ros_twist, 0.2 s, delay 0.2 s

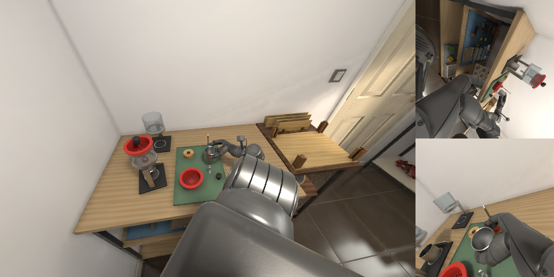R 241 -526 966, 75 48 -46, 54 -84 0, 53, tips 15 12 124, 23 79 125, 6 81 125, -10 41 57, -21 40 52. L 256 46 951, -4 -91 41, -30 41 86, 96, tips 15 12 123, 21 -106 124, 4 -106 125, -13 -107 122, -28 -104 102. Base. Head -63 41. Camera 27 -77 1482, 35 -68 -65, -89 -46 0

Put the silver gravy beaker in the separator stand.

right_twist: {linear: {x: 0.143, y: 0.133, z: 0.086}, angular: {x: 0.00, y: -0.01, z: -0.19}}
right_gripper: {position: 0.038}
right_thumb: {thumb_x: 0.000, thumb_y: 0.000, thumb_z: 0.000}
right_index: {index_x: 0.000, index_y: 0.000, index_z: 0.000}
right_middle: {middle_x: 0.000, middle_y: 0.000, middle_z: 0.000}
right_ring: {ring_x: 0.002, ring_y: 0.009, ring_z: -0.001}
right_little: {little_x: 0.000, little_y: 0.000, little_z: 0.000}
left_twist: {linear: {x: 0.000, y: 0.002, z: 0.000}, angular: {x: 0.00, y: 0.00, z: 0.00}}
left_gripper: {position: 0.096}
left_thumb: {thumb_x: 0.000, thumb_y: 0.000, thumb_z: 0.000}
left_index: {index_x: 0.000, index_y: 0.000, index_z: 0.000}
left_middle: {middle_x: 0.000, middle_y: 0.000, middle_z: 0.000}
left_ring: {ring_x: 0.000, ring_y: 0.000, ring_z: 0.000}
left_little: {little_x: 0.000, little_y: 0.000, little_z: 0.000}
cmd_vel: {linear: {x: 0.000, y: 0.000}, angular: {z: 0.00}}
head: {pan: 0.00, tilt: 0.00}
